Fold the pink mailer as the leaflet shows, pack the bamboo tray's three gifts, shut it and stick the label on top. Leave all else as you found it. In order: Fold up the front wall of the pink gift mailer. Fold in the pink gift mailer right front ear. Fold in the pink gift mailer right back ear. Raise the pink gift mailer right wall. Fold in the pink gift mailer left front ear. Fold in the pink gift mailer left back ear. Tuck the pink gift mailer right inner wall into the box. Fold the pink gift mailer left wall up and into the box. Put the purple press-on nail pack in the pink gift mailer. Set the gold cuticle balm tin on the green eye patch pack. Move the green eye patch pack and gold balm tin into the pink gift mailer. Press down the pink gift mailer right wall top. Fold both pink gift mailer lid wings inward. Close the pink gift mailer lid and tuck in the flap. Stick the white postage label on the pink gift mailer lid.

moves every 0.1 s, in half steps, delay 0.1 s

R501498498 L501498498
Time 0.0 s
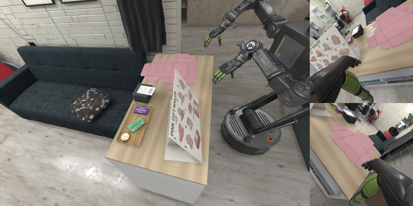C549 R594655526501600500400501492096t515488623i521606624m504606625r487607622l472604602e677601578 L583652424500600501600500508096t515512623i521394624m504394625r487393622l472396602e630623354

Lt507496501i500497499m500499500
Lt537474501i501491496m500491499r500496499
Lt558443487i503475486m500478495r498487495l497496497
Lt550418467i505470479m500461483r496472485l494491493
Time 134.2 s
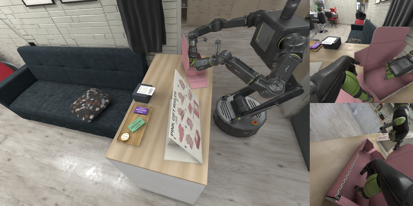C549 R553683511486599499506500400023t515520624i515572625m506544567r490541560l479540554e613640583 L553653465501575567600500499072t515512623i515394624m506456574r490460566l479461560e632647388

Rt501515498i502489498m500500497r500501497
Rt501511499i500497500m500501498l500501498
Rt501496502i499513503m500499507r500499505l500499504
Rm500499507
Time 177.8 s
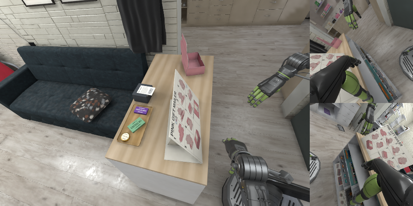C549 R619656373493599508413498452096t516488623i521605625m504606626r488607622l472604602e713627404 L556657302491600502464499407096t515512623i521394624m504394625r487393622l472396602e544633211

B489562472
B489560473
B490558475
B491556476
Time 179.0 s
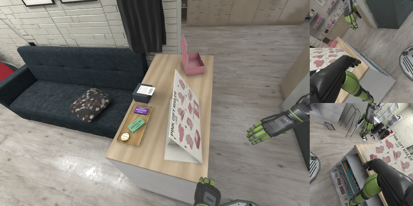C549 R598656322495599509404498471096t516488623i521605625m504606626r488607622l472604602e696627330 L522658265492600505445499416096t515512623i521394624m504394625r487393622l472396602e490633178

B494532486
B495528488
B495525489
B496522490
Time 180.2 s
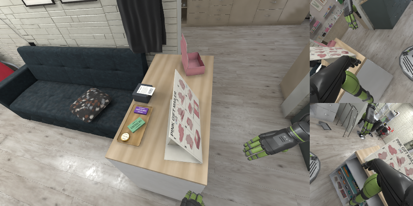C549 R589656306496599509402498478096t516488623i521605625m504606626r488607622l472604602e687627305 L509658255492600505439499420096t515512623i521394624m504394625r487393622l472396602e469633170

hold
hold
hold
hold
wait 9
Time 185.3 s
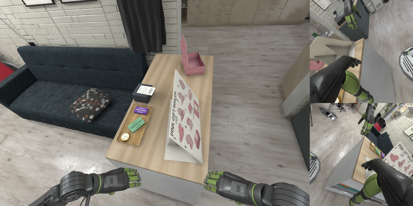C549 R538656271503599510410498543096t516488623i521605625m504606626r488607622l472604602e617627213 L443657281497600509403499475096t515512623i521394624m504394625r487393622l472396602e362633236

B508563449
B508560452
B507558454
B507554457
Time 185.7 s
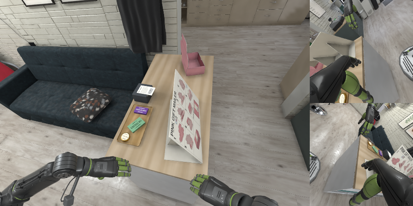C549 R523656268504599509417498556096t516488623i521605625m504606626r488607622l472604602e593627198 L431657292498600509401499490096t515512623i521394624m504394625r487393622l472396602e344633261

B506552459
B505548462
B505543465
B505539468
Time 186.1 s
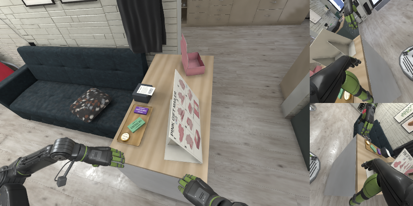C549 R512656268505599509425498566096t516488623i521605625m504606626r488607622l472604602e571627190 L423658303499600509400499502096t515512623i521394624m504394625r487393622l472396602e332633283

B504535472
B503529477
B502525480
B501519485
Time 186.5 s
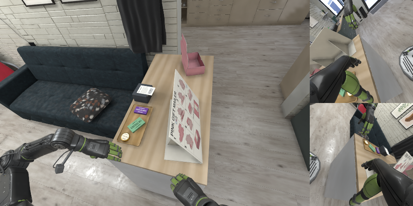C549 R503656269506599508431498573096t516488623i521605625m504606626r488607622l472604602e553627185 L418658312500600509401499511096t515512623i521394624m504394625r487393622l472396602e325633302

B501514489
B501508493
B501504497
B502508498
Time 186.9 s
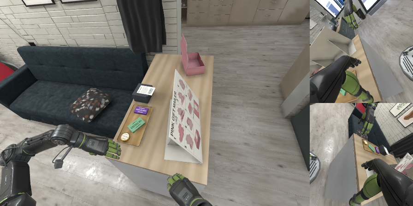C549 R501656269506599508433498574096t516488623i521605625m504606626r488607622l472604602e549627184 L417658314501600509401499513096t515512623i521394624m504394625r487393622l472396602e324633306

B506520495
B511535490
B515546488
B517552487
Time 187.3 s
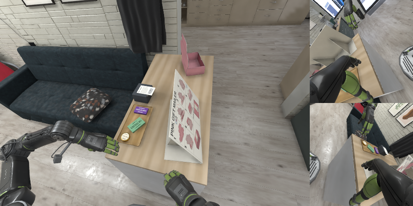C549 R496656274506599508435497576096t516488623i521605625m504606626r488607622l472604602e543627188 L413657320500599510401499516096t515512623i521394624m504394625r487393622l472396602e319633314

B518553486
B517550486
B514542488
B510531491
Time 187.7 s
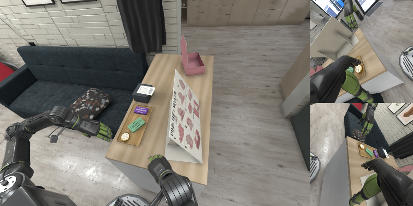C549 R481656290507599507438498578096t516488623i521605625m504606626r488607622l472604602e525627200 L399658340501600509402499520096t515512623i521394624m504394625r487393622l472396602e307633335

B505517495
hold
B500500500
hold
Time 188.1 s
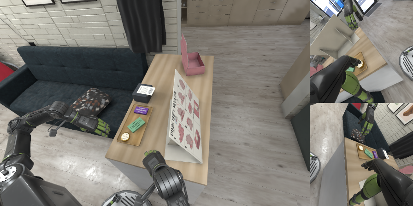C549 R477656293507599508439498579096t516488623i521605625m504606626r488607622l472604602e518627204 L397657344501600509402499521096t515512623i521394624m504394625r487393622l472396602e303633344

B501502500
B502504499
B502506499
B502506498
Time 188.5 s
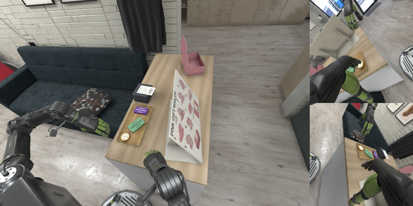C549 R477656294507599508439498579096t516488623i521605625m504606626r488607622l472604602e518628205 L397657345501600510402499521096t515512623i521394624m504394625r487393622l472396602e303633345

B502506498
B502506498
B502507499
B502508498
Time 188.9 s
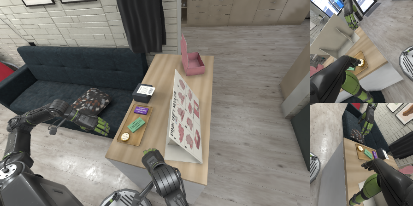C549 R475656296507599508439498579096t516488623i521605625m504606626r488607622l472604602e516627207 L395657347501600510402499521096t515512623i521394624m504394625r487393622l472396602e301633347

B502508498
B503509497
B503509497
B503509497
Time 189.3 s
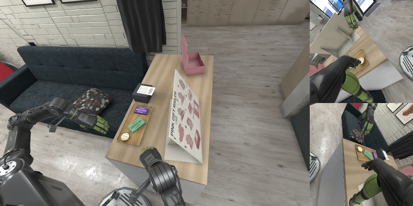C549 R473656298507599508440498580096t516488623i521605625m504606626r488607622l472604602e513627209 L393657350501600510402499522096t515512623i521394624m504394625r487393622l472396602e300633351

B503510498
B503510498
B503510497
B503510497
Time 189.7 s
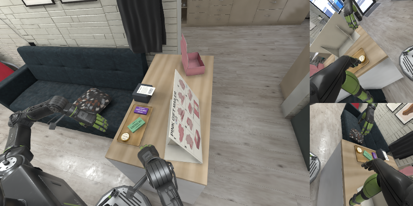C549 R471656301507599507440498580096t516488623i521605625m504606626r488607622l472604602e510627211 L391657353501600509403499523096t515512623i521394624m504394625r487393622l472396602e297633355

B503510497
B504510498
B504510498
B503510497
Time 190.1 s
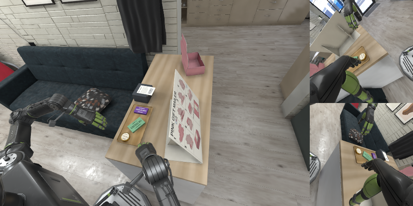C549 R468656304507599507441498581096t516488623i521605625m504606626r488607622l472604602e506627215 L389657357501600510403499524096t515512623i521394624m504394625r487393622l472396602e295633360

B502509497
B503509498
B503508498
B502508498
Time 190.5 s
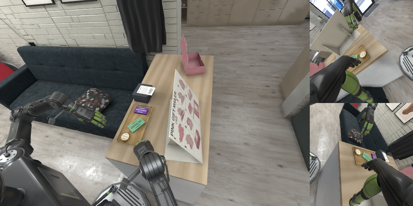C549 R466656306507599507442498581096t516488623i521605625m504606626r488607622l472604602e504627216 L387657360501600510403499524096t515512623i521394624m504394625r487393622l472396602e294633363

B502507498
B502506498
B502506498
B502505499
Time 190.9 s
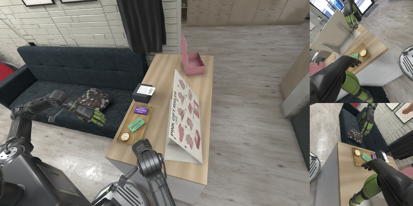C549 R464656308507599507442498582096t516488623i521605625m504606626r488607622l472604602e501627218 L386657363501600509403499525096t515512623i521394624m504394625r487393622l472396602e292633367

B501504499
B501503499
B501503499
hold
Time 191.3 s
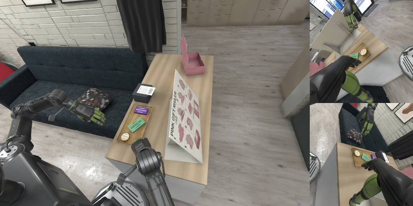C549 R463656309507599507442498582096t516488623i521605625m504606626r488607622l472604602e500627219 L385657364502600509403499525096t515512623i521394624m504394625r487393622l472396602e291633368

hold
hold
hold
hold
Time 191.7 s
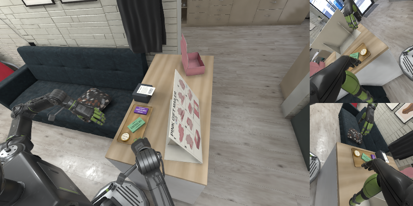C549 R463656309507599507442498582096t516488623i521605625m504606626r488607622l472604602e500627219 L385657364502600509403499525096t515512623i521394624m504394625r487393622l472396602e291633369

hold
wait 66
R480504544500518497500t499515502i500489501m500489500r500489500l501492504
R463510592500536497500i500488501m500488500r500488500l501491505
R454512611500542497500t500513501i500488500m500489500r500489500l500492504
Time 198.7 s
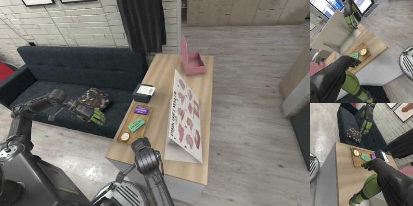C549 R461657316509599506450499587088t515496625i521598626m504600626r488600622l472600605e502628231 L385657364501600510403499525096t515512623i521394624m504394625r487393622l472396602e291633368

R456510612500542497500t500502499i500497499l500497501
R457510611501542496500t500501500i500498500m500495500r500495500l500497501
R460510611501542496500t500503500i500498500m500498500l500498501e470490641
R470510609501538496500t500511500i500494500m500497499e460490629
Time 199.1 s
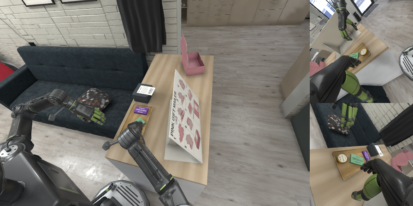C549 R453660337512599502476501597074t515503625i521591625m504592626r488593622l473592608e501628255 L385658364501600509403499525096t515512623i521394624m504394625r487393622l472396602e291633369

R480510612501534496500t500502500i500498500m500499500e452494617
R491510611503530497500t500497500i500501500e449496602
R499510611503528497500e443496593
R505510610501528496500e438496587 Le497498500
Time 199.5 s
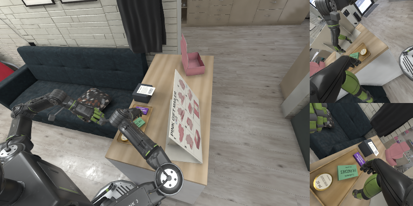C549 R448662362514599499502501600067t515507625i521588625m504590625r488590622l472592608e491626280 L385658364501600509403499525096t515512623i521394624m504394625r487393622l472396602e291633368

R505510610501526496500e428498586
R505508610503526497500e419498581 Le502510501
R503506603503524497500e415496574
R502506562503514497500e444502544
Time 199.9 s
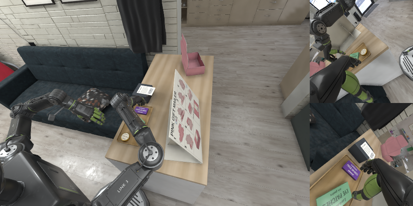C549 R448665386516599495522501598071t515504625i521589625m504590626r488590622l472592608e475625298 L385657364502600510403499525096t515512623i521394624m504394625r487393622l472396602e291632368

R501498520e481500513
Re496500505
hold
hold
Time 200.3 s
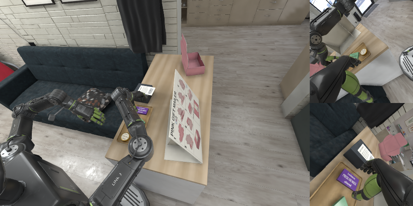C549 R449666394517598495528500596071t515504625i521589625m504590626r488590622l472592608e468625304 L385657364502600509403499525096t515512623i521394624m504394625r487393622l472396602e291633369

hold
hold
R493528499t500503500i500496500m500495500r500495500l500496501
R486556498500498500500
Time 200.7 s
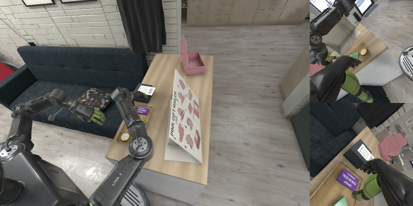C549 R449666395517598495528500596070t515504625i521589625m504590626r488590622l472592608e468626304 L385658364502600509403499525096t515512623i521394624m504394625r487393622l472396602e291633368

R487560500
R493546499500498500500t500502500r500499500
R497536497t500504500i500497500m500498500
R500530497t500502500i500499500m499500500
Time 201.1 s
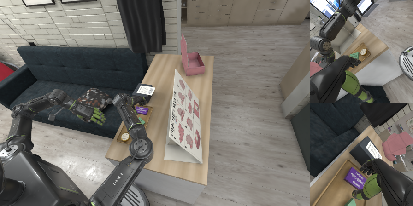C549 R446678395517598495526500596064t515507625i521586625m504585626r488586622l472588609e467631304 L385658364502600509403499525096t515512623i521394624m504394625r487393622l472396602e291633368

R500516497t500505500i500497500m500498500
R500504497t500499500i500501500m500501500
hold
Ri500502500
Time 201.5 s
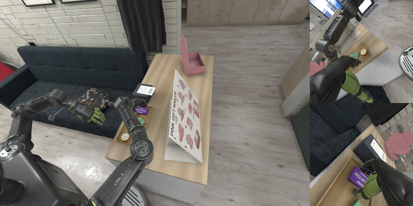C549 R446682395517598495526500597060t515509625i521584625m504585626r488586622l472588609e467634304 L385658364502600509403499525096t515512623i521394624m504394625r487393622l472396602e291633369

Ri500501500
hold
R503496497
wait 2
R501498496
hold
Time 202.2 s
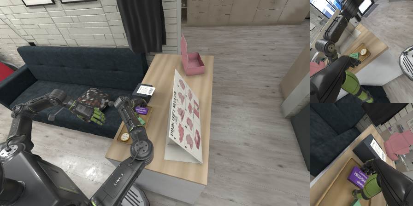C549 R446682395517598495526500597062t515508625i521585625m504585626r488586622l472588609e467634304 L385658364502600509403499525096t515512623i521394624m504394625r487393622l472396602e291633368

hold
R500500497t500510500i500488500m500488500r500488500l500488500
R500502497
R500502497t500510500i500488500m500488500r500488500l500490499
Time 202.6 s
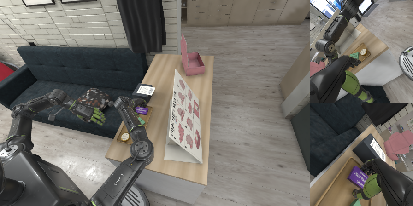C549 R446682395517598495526500597052t515513625i521580626m504579626r488579622l472581610e467634304 L385658364502600509403499525096t515512623i521394624m504394625r487393622l472396602e291633368

Rt500498500i500495500m500499500
R501502496500500500500t500503499i500499500m500499499r500499500l500497500
Rt500509498i500498499m500499498r500499500
Rt500511498i500497499m500498499
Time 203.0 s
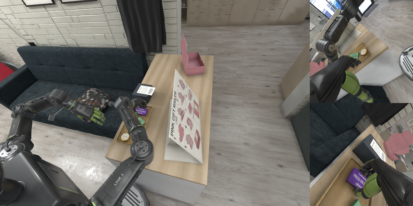C549 R446682395517598496526500597047t515513625i521576626m504576626r488574622l472574609e467634304 L385658364502600509403499525096t515512623i521394624m504394625r487393622l472396602e291633369

Rt500511499i500495499m500495499l500498500
Rr500498499
Rt499509499i500494499
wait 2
R501492496 Lt500483501i500512501m500512500r500512500l501509504
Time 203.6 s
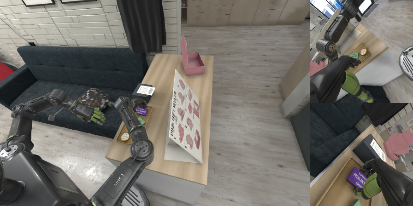C549 R446682395517598496526500597045t516515624i521576625m504575625r487574621l472572609e467634304 L385658364502600509403499525096t515512623i521394624m504394625r487393622l472396602e291633369

R501478496e500484500
R500450494e502470501 Lt500486501i500513501m500512500r500511500l500507504
R499430486500498500500e510460495 Li500504500m500505500l500507503
R499434452500490500500 Lt500498500i500505500m500505500r500505500
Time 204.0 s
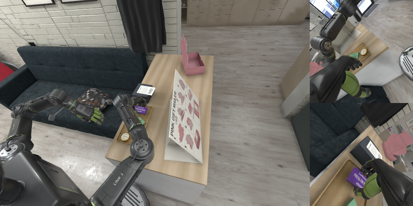C549 R446675394517598496526500597045t515515624i521575625m504575625r487574621l472572609e468631304 L385658364501600509403499525074t515496624i521408626m504407625r487406622l472405607e291633368

R500444415500480500500 Lm500505500r500505500
R502464391500476500500 Lt500496500i500501500m500501500
R501472382499474502500 L508498494t500487500i500504501m500503500
R500476381499474502500 L533502483500506500500t500501500i500501500m500501500r500501500
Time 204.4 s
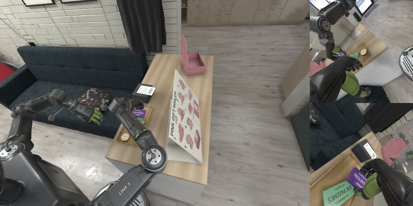C549 R446664373517598499509499600045t515515624i521575625m504575625r487574621l472571609e484626289 L386657364502600509403499525064t515490625i521412626m504411625r487411622l472410609e292633369

R501478382497474500500 L560506473501512498500t500504500
R509480383497470500500e556496405 L576508468501514498500
R519482384499466502500 L577508466500514500500
R530484386499464502500 L577506463501516498500
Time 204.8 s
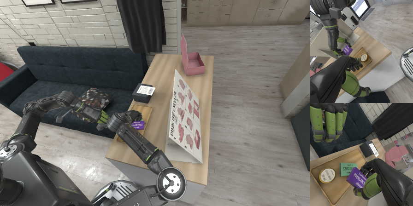C549 R448660351518598502490499599045t515515624i521575625m504575625r487574621l472571609e494625274 L398659359503600509406500534067t515494625i521412626m504412625r487411622l472410609e304635374

R537488387497462500500 L577508463501516498500
R542488391500460500500 L575506465501514498500
R545488393500458500500 L574506466501514498500
R545488393497458500500 L574508466501514498500
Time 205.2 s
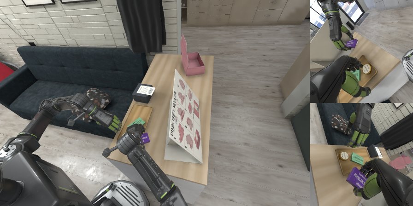C549 R457657327516598507462499592045t515515624i521575625m504575625r487574621l472571609e502626246 L416661352504599509410499544067t515494625i521412626m504412625r487411622l472410609e323638379

R541490401499462502500 L569506470501514498500
R524492439500476500500 L540504482
L511500494
Rt498510499i500496500r501500500
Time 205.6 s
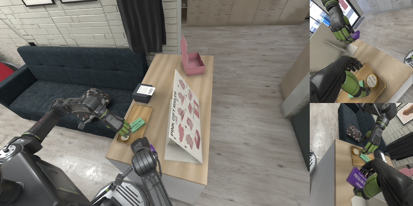C549 R464656310514598511442499581045t515515624i521575625m504575625r487573621l472571609e500627220 L428663346505599510414499551067t515494625i521412626m504412625r487411622l472410609e339639379

hold
hold
hold
hold
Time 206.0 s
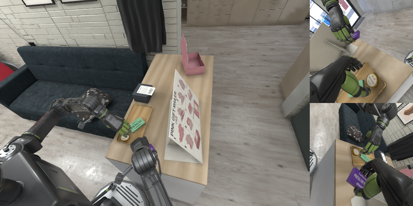C549 R464656311514598510442500581045t514515624i521575625m504575625r488574621l472571609e500627221 L428663347505599509414500551067t515494625i521412626m504412625r487411622l472410609e339640379

L500496497
Rt501510499r499499500
L497498500
hold
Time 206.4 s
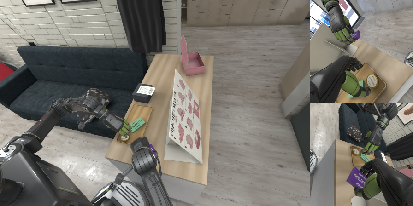C549 R464656311514598510442500582045t514515624i521575625m504575625r487574621l472571609e500627221 L428663347505599510414500551067t515494625i521412626m504412625r487411622l472410609e339639379

hold
L496534502498510499500t500498500i500501500m500501500r500502500l500501500
L496568505498518499500t500491500i500505500m500503500
L498572506499518502500t500497500i500502500m500501500
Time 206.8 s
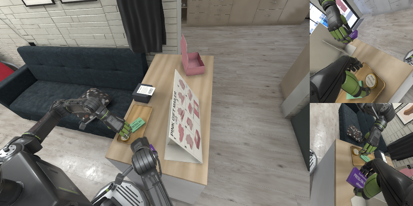C549 R464656311514598510442500582045t514515624i521575625m504575625r487574621l472571609e500627221 L428668347506599509417500555066t515493625i521413625m504412625r487412622l473411609e339641379

L499560504500512500500t500490500i500506500m500504500
L497548500500506500500t500504500i500498500m500500499
L496536499i500498500m500499500
L497520500m500498500
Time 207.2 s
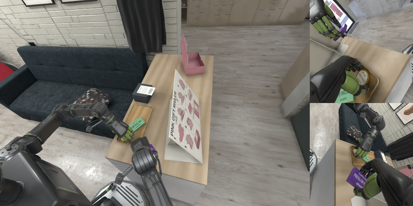C549 R464656311514598510442500582045t514515624i521575625m504575625r487574621l472571609e500627221 L428681348506599508421500561060t515490625i521416625m504414625r487413622l472411609e337650377

L496510499500500500500i500497500
Li500497500
Li501496500
hold
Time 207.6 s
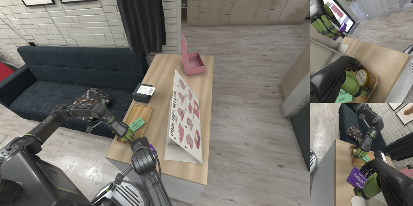C549 R464656311514598510442500582045t515515624i521575625m504575625r487574621l472571609e500627221 L428681348507599507421501561062t515492625i520416625m504414625r487413622l472411609e336650376

Li501495500
L497508500t500496500i501505501m500506500r500506500l500507500
L497506500t500489500i500510500m500512500r500512500l500513500
L497502500m500512500r500512500
L496500499t500499500i500502500m500499500r500505500l500503500
L496498499t500496499i500500499m500499499
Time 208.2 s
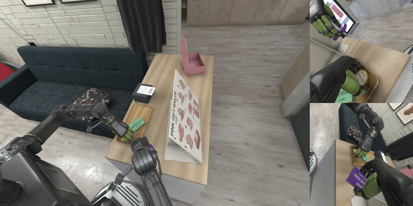C549 R464656311514598510442500582045t515515624i521575625m504575625r487574621l472571609e500627221 L428681348507599507421501561051t515487625i521421625m504421626r487424622l472423609e336650377

Lt500491499i500501500m500501499
Lt500490499i500502500m500504499
Lt500490499i500506500m500507499r500502500l500503500
Lt500490499i500507500m500508499r500503500l500504500
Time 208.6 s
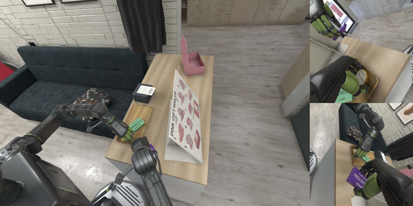C549 R464656311514598510442500582045t515515624i521575625m504575625r487574621l472571609e500627221 L428681348507599508421500561049t515484624i521421625m504419625r487424622l472422609e336650377

L497498500r500503500
hold
Lt500489498
hold
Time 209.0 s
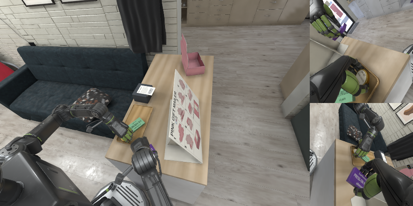C549 R464656311514598510442500582045t515515624i521575625m504575625r487574621l472571609e500627221 L428681348506599508421500561048t515485625i521422626m504421625r487427622l472425609e336650377

hold
hold
Rt502510499m500496499r501499500
L497500503
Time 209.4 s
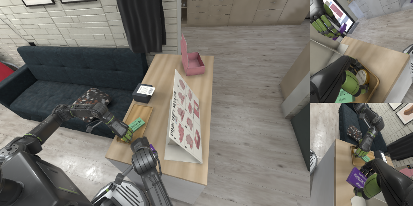C549 R464656311514598510442500582045t515515624i521575625m504575625r487574621l472571609e500627221 L428681348506599508421500561048t515485624i521423626m504421625r487427622l472425609e336650377

hold
hold
hold
Rt499510499 L497488500
